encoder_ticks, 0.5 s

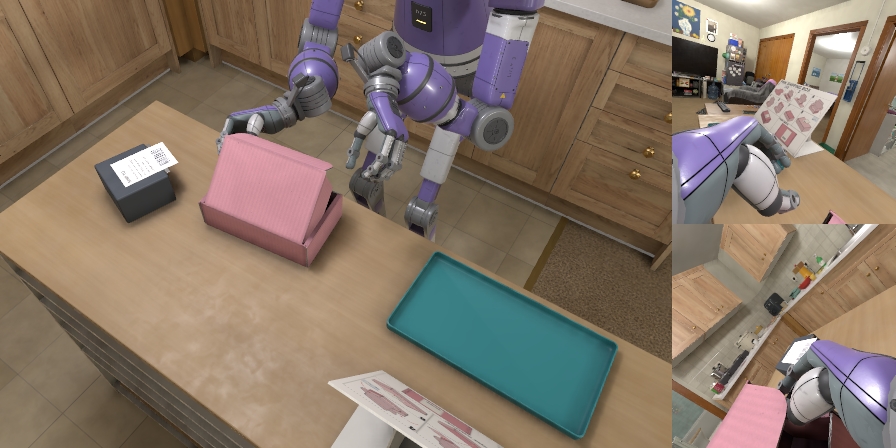R joints 27 13 -32 108 -56 -60 154, 559 -128 111, 94 30 -14, 29 -95 -5, 0, tips 16 40 124, 22 54 126, 4 55 126, -12 57 121. L joints 40 12 -39 128 -43 -106 104, 495 137 176, 76 -8 -64, -25 -95 -18, 31, tips 14 -24 125, 21 -70 125, 4 -70 125, -12 -70 122. Torso joints 473. Base. Camera 1065 487 864, -50 -36 -79, -58 82 0
2353,2196,1681,3278,1416,1362,3798,0,16,40,124,22,54,126,4,55,126,-12,57,121,2498,2184,1605,3508,1558,846,3236,31,14,-24,125,21,-70,125,4,-70,125,-12,-70,122,473,0,0,2048

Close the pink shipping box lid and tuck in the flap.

2353,2196,1681,3279,1417,1361,3796,0,17,48,122,21,50,124,4,52,124,-12,57,121,2592,2135,1632,3485,1594,736,3048,39,15,-18,125,21,-75,125,4,-75,125,-12,-76,122,473,0,0,2048
